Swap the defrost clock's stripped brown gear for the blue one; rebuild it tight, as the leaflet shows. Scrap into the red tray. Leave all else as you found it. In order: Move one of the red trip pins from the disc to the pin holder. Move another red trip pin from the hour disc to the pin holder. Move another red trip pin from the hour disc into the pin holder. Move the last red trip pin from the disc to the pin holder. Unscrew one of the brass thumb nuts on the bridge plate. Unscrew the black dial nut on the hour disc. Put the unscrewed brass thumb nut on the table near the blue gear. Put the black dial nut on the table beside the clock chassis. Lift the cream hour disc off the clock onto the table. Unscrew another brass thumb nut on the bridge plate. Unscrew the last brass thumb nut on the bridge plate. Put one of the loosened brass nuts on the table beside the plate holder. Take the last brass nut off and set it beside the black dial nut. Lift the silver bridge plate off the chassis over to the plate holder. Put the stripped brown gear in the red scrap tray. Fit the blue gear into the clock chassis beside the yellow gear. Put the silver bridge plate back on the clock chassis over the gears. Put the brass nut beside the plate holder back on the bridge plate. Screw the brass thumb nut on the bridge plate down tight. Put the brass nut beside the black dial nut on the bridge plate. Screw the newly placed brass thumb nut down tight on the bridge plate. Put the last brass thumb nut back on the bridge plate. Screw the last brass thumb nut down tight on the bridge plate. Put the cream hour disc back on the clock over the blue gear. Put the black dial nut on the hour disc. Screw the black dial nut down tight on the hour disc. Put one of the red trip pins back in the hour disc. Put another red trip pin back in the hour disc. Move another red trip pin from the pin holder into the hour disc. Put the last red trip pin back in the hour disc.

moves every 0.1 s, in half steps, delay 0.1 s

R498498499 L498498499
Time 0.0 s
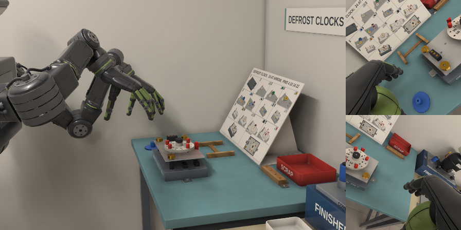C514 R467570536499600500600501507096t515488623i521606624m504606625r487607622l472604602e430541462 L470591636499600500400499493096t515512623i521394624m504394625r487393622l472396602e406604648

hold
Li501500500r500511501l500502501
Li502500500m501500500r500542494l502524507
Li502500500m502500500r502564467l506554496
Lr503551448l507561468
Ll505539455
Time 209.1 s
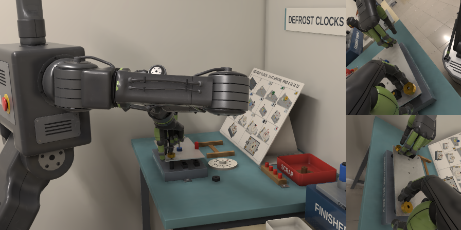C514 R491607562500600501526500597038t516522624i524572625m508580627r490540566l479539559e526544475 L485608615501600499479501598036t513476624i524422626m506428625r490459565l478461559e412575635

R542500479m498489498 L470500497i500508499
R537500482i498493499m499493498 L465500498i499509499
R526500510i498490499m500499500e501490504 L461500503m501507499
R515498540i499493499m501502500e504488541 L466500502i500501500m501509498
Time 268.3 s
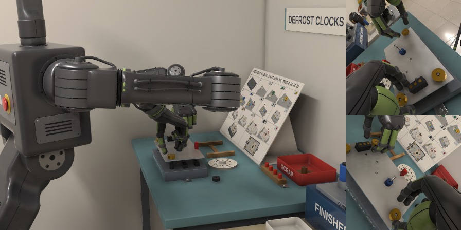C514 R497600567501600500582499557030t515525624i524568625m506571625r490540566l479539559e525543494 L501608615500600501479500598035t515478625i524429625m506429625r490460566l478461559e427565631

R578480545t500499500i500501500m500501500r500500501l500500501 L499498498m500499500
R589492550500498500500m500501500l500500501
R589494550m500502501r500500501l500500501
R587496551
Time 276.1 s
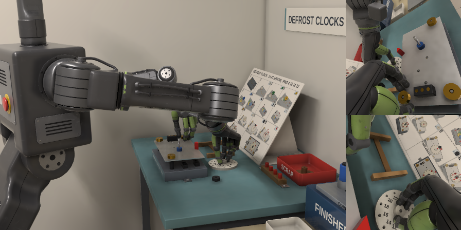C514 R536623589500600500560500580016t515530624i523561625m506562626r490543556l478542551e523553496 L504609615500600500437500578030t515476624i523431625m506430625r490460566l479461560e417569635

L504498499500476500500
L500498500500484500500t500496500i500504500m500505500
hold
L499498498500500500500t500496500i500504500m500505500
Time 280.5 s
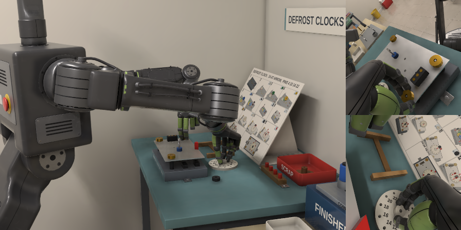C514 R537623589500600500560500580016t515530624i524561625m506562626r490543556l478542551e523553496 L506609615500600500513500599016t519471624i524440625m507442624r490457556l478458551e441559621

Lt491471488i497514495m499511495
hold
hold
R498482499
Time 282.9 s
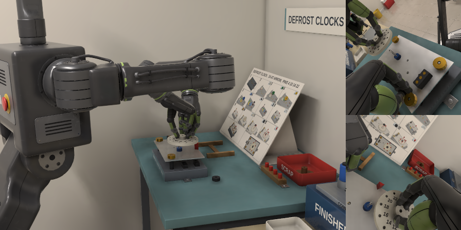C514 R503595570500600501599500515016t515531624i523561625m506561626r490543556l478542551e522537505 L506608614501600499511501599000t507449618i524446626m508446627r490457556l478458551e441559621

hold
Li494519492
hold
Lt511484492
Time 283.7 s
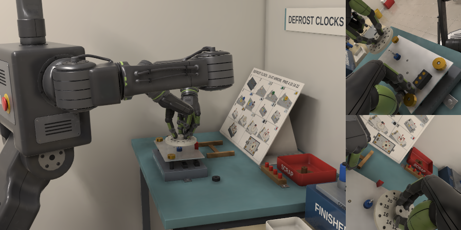C514 R502595570500600500599500513016t515531624i523561625m506561626r490543556l478542551e521536506 L506608614501600499511501599000t506449618i528449626m507445627r490457556l478458551e441559622

hold
Li492518492
Li497521491
R496498507 L495502515t512485493i497520491m498520489
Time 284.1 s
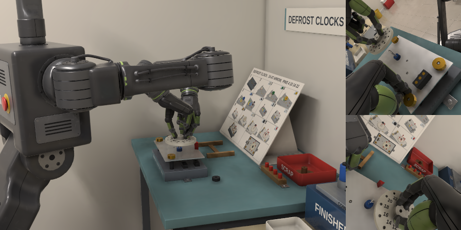C514 R502595570500600500599500513016t515531624i523561625m506561626r490543556l478542551e521536507 L506608614501600499511501599000t505449618i523446627m507446627r490457556l478458551e441559621

R495498517501502498500e493482517 L494504521504496501500t511498500i498509496m499509494r500501502l501502502
R493500531501504498500e483470535 L494504525504494501500t508517505i500492499m500492498r500501504l501503504
R491500550501506496500e475462549 L492504527504492501500t506528506i499483499m500484498r500502509l500502506
R491500558501506496500e472472552 L492504520502494501500t506533507i500483499m500486498l500501504
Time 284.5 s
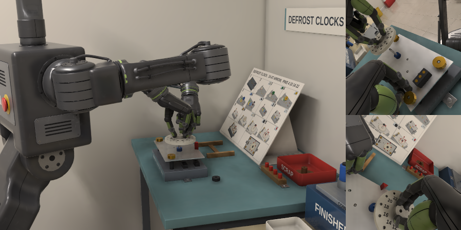C514 R501595575501600501599499511016t515531624i523561625m506561626r490543556l478542551e520532510 L506608615501600499509500600000t507448616i525440627m507440626r490458559l478460554e441559621

R492498548501504496500e477492541 L489504515502496501500t508537508i499487498
R493498531501502498500 L489508507502496501500t513534505i499496499r500500502l501500502
R496498513501502498500 L497500497500496500500t506509501
L497498495500496500500t501496500m499500500
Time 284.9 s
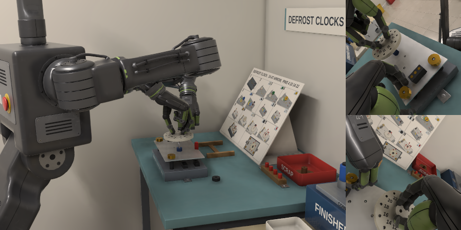C514 R500595585503600501600497508016t515531624i523561625m506561626r490543556l478542551e514529520 L505609618501600500505500600046t517488624i523426625m507428625r490459566l478461558e439560623

Lt498491500i500502500l500500502
Lt498493500i500502501
hold
hold
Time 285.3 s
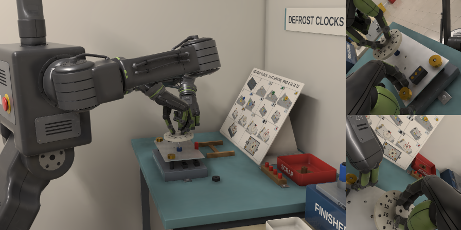C514 R500595584504600501600496508016t515531624i523561625m506561626r490543556l478542551e514529520 L505609617501600500504500600036t515479624i524428625m506428625r490459566l478461560e439560623

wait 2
R501498496 L499500498502500501500
R502496492
Li501500500
hold
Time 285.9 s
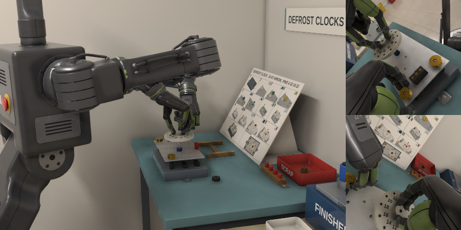C514 R501595583504600501600496508016t515531624i523561625m506561626r490543556l478542551e515529520 L505609617500600500504500600035t515478624i524429626m506428625r490459566l478461560e439560623

hold
R498498499 Li500499500
R498500499
R499502498
R499504498
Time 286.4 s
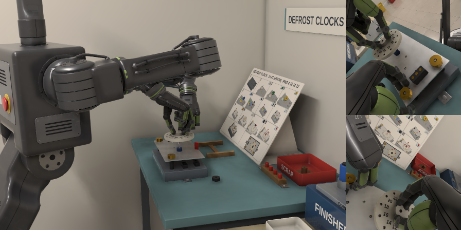C514 R501596584504600501600496508016t515531624i523561625m506561626r490543556l478542551e515529520 L505609617500600500504500600035t515478624i524429626m506428625r490459566l478461560e439560623

R499504498
R499504498
R501502498
R502500501
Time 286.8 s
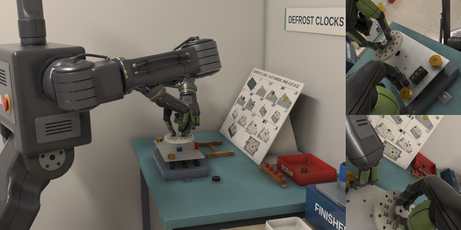C514 R501597583503600501600496508016t515531624i523561625m506561626r490543556l478542551e515530520 L505609617500600500504500600035t515478624i524428625m506428625r490459566l478461560e439560623

R500498500 Li499499500
R498500499
R496500499
hold
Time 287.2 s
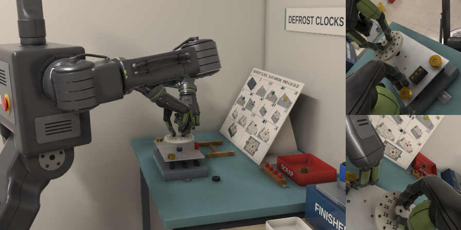C514 R501597584503600501600497508015t515531624i523561625m506561625r490543556l478542551e515530520 L505609617500600500504500600035t515478624i523428625m506428625r490459566l478461560e439560623

R497498497500498500500 Li500499500
R497498495
hold
R499498496
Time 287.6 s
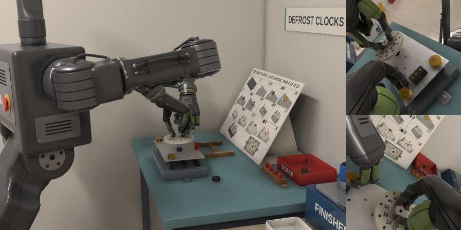C514 R500597583503600501600497509015t515531624i523561625m506561626r490543556l478542551e515530520 L505609617500600500504500600036t515478624i523428625m506428625r490459566l478461560e439560623

R501500496t500516495i499493497 Li501499500
R503500497
R502498499
R500498500
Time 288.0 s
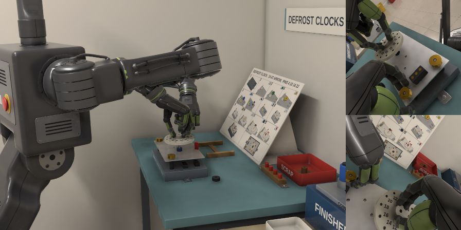C514 R501598583503600501600497509015t514530624i523560625m506561625r490543556l478542551e515530519 L505609617500600500504500600036t515478624i524428625m506428625r490459566l478461560e439560623

hold
R498502499
R499506498
R499508498
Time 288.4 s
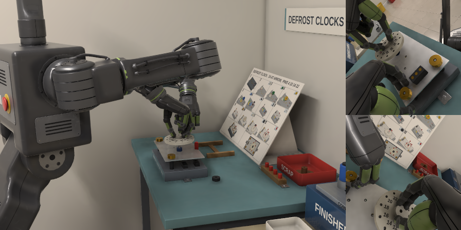C514 R501598584503600501600497509015t514530624i523561625m506561625r490543556l478542551e515531520 L505609617500600500504500600036t515478624i524428625m506428625r490459566l478461560e439560623

R499506498 Li500500501
R498504499
R498502499
hold
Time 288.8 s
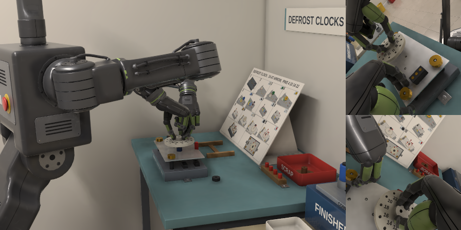C514 R501600584504600501600496509015t514530624i523560625m506561625r490543556l478542551e515532520 L505609617500600500504500600035t515478624i524429626m506428625r490459566l478461560e439560623

Li500499500
hold
L498494499t500506500i499492500m500494500
R501500498 L499482498i499491500
L498462499i500494500
R499500498 L494440507i500499500
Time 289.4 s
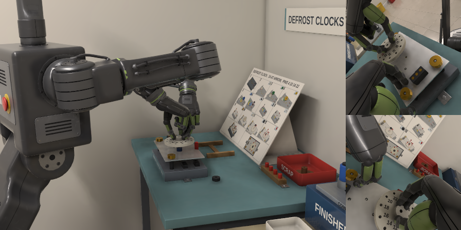C514 R501600584503600501600497509015t514530624i523560625m506561625r490543556l478542551e515532520 L505607617500600500504500600044t515482624i523423626m506424625r490459566l478461560e439559623

L492436514500492500500
Rt502516495m500492497 L489456524500478500500i500501500
L484482533500470500500
R499500498 L479494542500466500500
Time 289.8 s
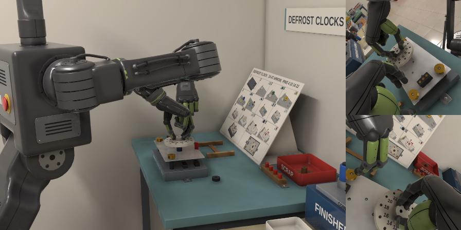C514 R501600584503600501600497509015t514530624i523560625m506561625r490543556l478542551e515532520 L503596622500600501494499600048t515484624i523422626m506422625r490459566l478461560e434556629

L478498546500464500500
R501500498 L480498546500464500500
R500500500 L481498542500468500500e461502524
R498500499 L482498540500470500500e460500521
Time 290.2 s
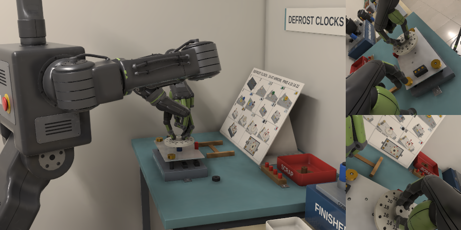C514 R501600584503600501600496509015t514530624i523560625m506561625r490543556l478542551e515532520 L500596631500600501471499596048t515484624i523422626m506422625r490459566l478461560e426558634

R497500497 L483496535500472500500
R497500495 L489496524500480500500
R499500496 L492498512501490498500
R501502496 L497498503
